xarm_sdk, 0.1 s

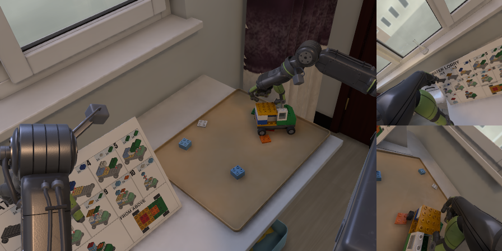R 428 -471 96, 2 0 -100, 96 27 2, 32, tips 16 15 108, 16 79 108, 7 43 74, -10 40 66, -21 39 59. L 532 248 365, 0 0 -100, -100 0 0, 96, tips 15 12 123, 21 -106 124, 4 -106 125, -13 -107 122, -28 -104 102. Base. Camera 116 385 835, 45 -59 -67, -84 -53 -9
right.set_servo_cartesian([428.0, -470.7, 95.9, 178.9, 0.1, 105.9])
right.set_gripper_position(280)
right.move_thumb(15.7, 14.7, 107.8)
right.move_index(15.7, 79.2, 108.3)
right.move_middle(6.6, 43.4, 74.2)
right.move_ring(-9.7, 40.1, 66.3)
right.move_little(-21.1, 39.2, 59.3)
left.set_servo_cartesian([532.5, 247.9, 365.3, 179.9, 0.0, -90.0])
left.set_gripper_position(850)
left.move_thumb(15.1, 12.0, 123.1)
left.move_index(21.1, -105.6, 124.2)
left.move_middle(4.0, -106.2, 125.3)
left.move_ring(-12.5, -106.9, 121.5)
left.move_little(-28.1, -104.4, 102.2)
base.move(0.0, 0.0, 0.0)

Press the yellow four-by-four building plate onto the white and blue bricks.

right.set_servo_cartesian([425.6, -464.8, 95.5, 179.1, -1.0, 110.9])
right.move_thumb(15.6, 14.7, 107.9)
right.move_index(15.7, 79.5, 108.4)
right.move_middle(6.6, 43.4, 74.3)
right.move_ring(-9.8, 40.1, 65.6)
right.move_little(-20.8, 39.1, 59.3)
left.set_servo_cartesian([532.7, 247.9, 365.1, 179.8, 0.0, -90.0])
base.move(-0.1, 0.0, 0.0)
